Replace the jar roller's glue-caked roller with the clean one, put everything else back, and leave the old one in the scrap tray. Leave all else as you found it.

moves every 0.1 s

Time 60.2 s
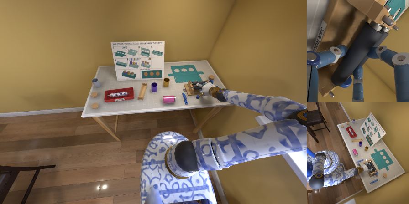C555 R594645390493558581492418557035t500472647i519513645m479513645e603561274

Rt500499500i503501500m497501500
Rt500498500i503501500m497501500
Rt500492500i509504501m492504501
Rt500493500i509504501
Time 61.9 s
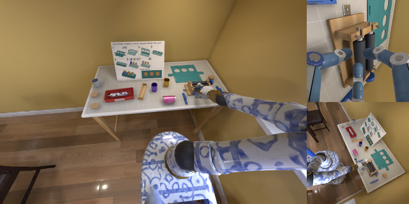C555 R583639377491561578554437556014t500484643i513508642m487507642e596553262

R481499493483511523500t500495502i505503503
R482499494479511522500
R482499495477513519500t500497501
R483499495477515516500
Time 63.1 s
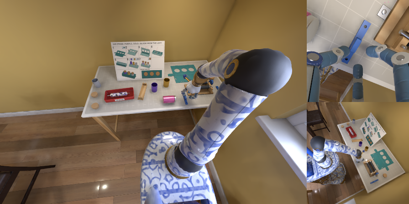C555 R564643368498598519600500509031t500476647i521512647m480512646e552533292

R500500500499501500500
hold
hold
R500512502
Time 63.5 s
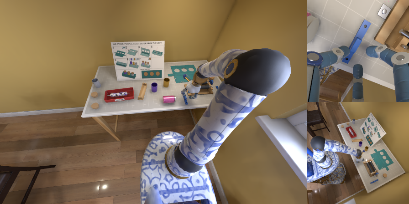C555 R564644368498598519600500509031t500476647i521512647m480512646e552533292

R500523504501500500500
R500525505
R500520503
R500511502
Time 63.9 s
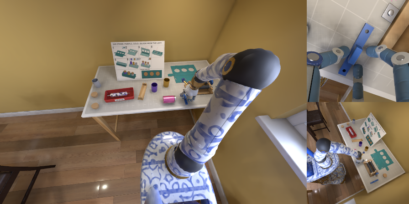C555 R564653370498598519600500509031t500476647i521512647m480512646e555536298

R500504501
hold
hold
Rt500503500i498498500m502499500
Rt500505500i496497500m504498500
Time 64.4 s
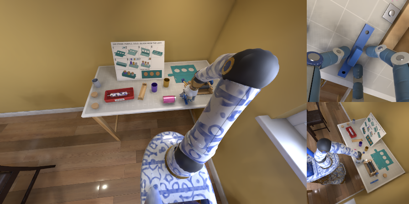C555 R564654370498598519600500509029t500478647i520511647m481511646e555537299

Rt500505500i496497500
Rt500505500i495498500m504498500
Rt500505500i495498500m504498500
Rt500505500i495498500m504498500
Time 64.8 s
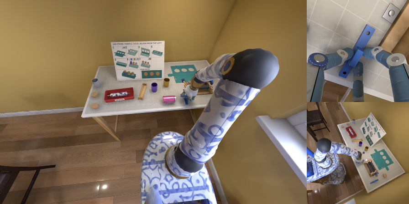C555 R564654370498598519600500509018t500483647i515509647m485509647e555537299

Rt500500499i499499500m504497500
Rt500499499m504497500
Rm505496499
Rt500506497i492495496m506496496
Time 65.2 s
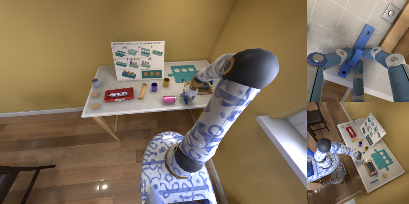C555 R564654370498598519600500509016t500482647i514508647m489507647e555536299

Rt500519490i478487485m519488486
Rt500529483i468481473m529482474
Rt500531479i471480473m529479471
Rt500530480i474480475m526478473
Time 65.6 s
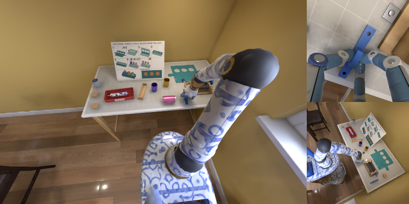C555 R564654370498598519600500509005t500485645i505507643m495507643e555537299

Rt500529481i472480473m527480473
hold
hold
R500485500
R501470501
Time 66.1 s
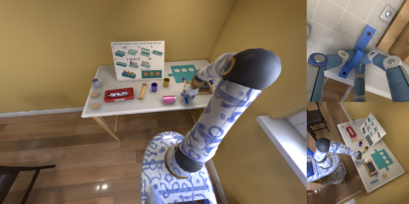C555 R564649370498598519600500509005t500485645i505507643m495507643e554536298

R506464509500499500500
R512464520499499501500
R519470530498499502500
R524478536e519515521
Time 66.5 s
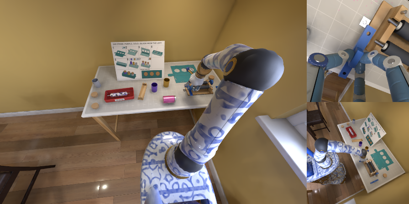C555 R571635380497598518600501510005t500485645i505507643m495507643e555535297

R527484540499499501500
R525489538499498501500
R517502527
R509514514
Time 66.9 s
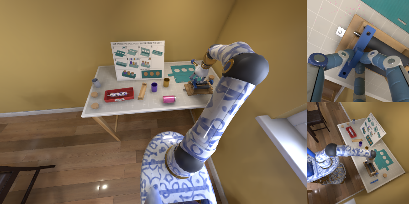C555 R580633393495599516599503511005t500485645i505507643m495507643e562544308

R503511505
R501504501
hold
hold
hold
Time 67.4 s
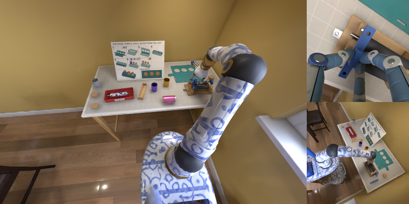C555 R580636394496599516599503511005t500485645i505507643m495507643e563545310

R497500500
R495500499500501499500
R494499499
R495499499500501499500
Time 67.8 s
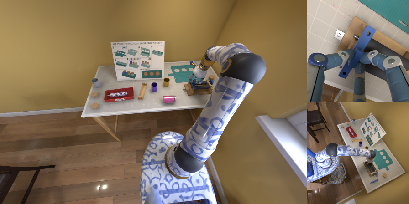C555 R578635394497599517599502510005t500485645i505507643m495507643e562544309

R497501500
hold
R500501500
R500501499
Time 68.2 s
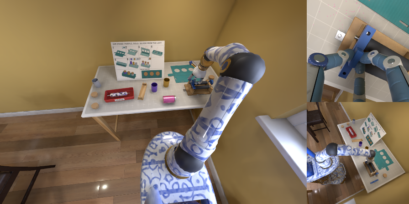C555 R578636394497599517600501510005t500485645i505507643m495507643e562544309

R500503499
R500504500
R500505500
R500505500
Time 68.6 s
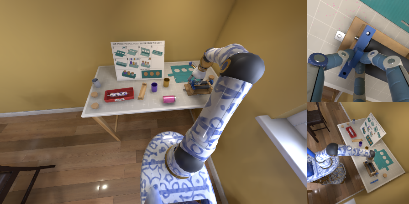C555 R578638394497599517600501510005t500485645i505507643m495507643e562545310

R500506500
R500506500
R500505500
R500505500
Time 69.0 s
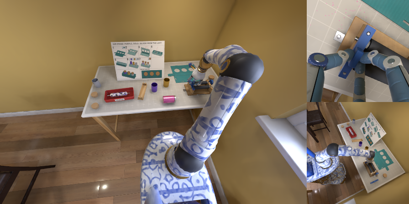C555 R578640394497599517600501510005t500485645i506507643m496507643e562545311

R500507500
R500510500
R500511500
R500512500
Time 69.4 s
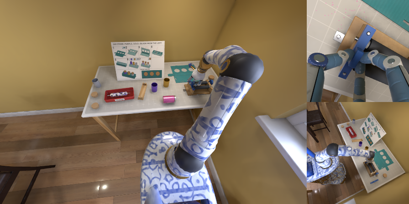C554 R578640394497598518600501510005t500485645i506507643m496507642e562545311

R500501501500500500500
R500501501499500500500
hold
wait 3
R500499500
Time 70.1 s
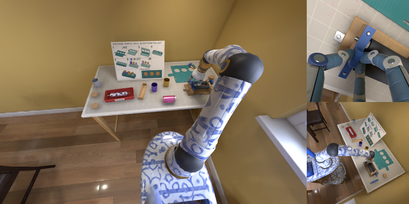C555 R578640394498599517600501510005t500485645i506507643m496507643e562545311

R500497500
Ri472480472
R500497500
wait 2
R500500500
hold
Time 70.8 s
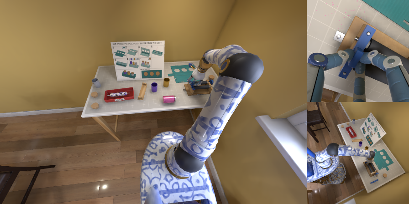C555 R578640394498599517600501510005t500485645i506507643m496507643e562545310

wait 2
Rt500518490i481487485m518487485
Rt500503499i496497498m503497498
Rt500499500i501500500m499500500
Rt500499500i502501500m498501500
Rt500499500i502501500m497501500
Rt500498500i502501500m497501500
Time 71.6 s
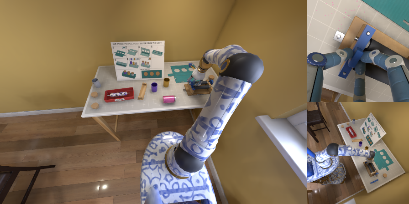C555 R578640394497599517600501510010t500482646i508509644m494509643e562545310

Rt500494500i508503501m490503502
Rt500493500i512503502m486504503
Rt500496500m489502502
Rt500500501i505501502m495501502
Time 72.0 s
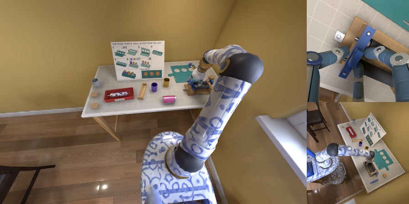C555 R578640394497599517600501510029t500476646i518511645m482512645e562545310

Rm498500501
hold
Rm498500501
Rm497501502
Rt500499500i501500500
R501494499m496501502
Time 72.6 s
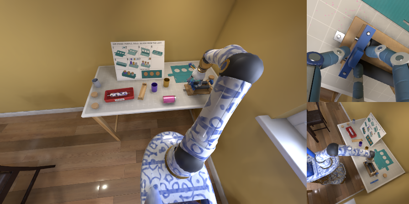C555 R578640394498599517600501510029t500477647i520512647m481511646e562545310

R503480496m495501501
R512473495m498500500
R529483495m501500499
R545495496
